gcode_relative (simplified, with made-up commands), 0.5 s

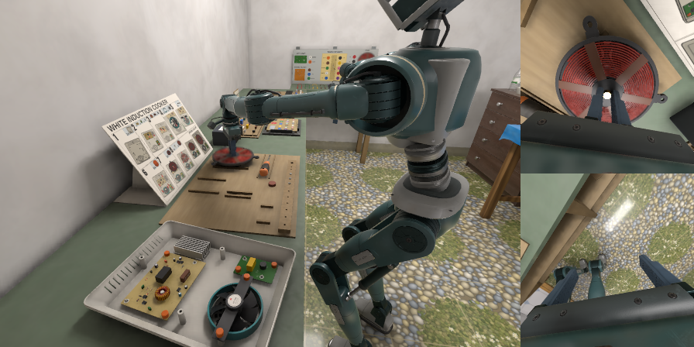R 378 -282 922, 0 0 -100, 0 -100 0, 110. L 620 191 831, 0 0 -100, 90 -44 0, 15. Base. Camera -173 859 1275, 61 -64 -47, -73 -68 -1

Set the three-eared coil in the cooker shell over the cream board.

T1 G91 G1 X0.3 Y0.1 Z-0.4
T2 G91 G1 X-26.6 Y34.1 Z44.9 A0.1 B-0.1 C12.1 S8.3
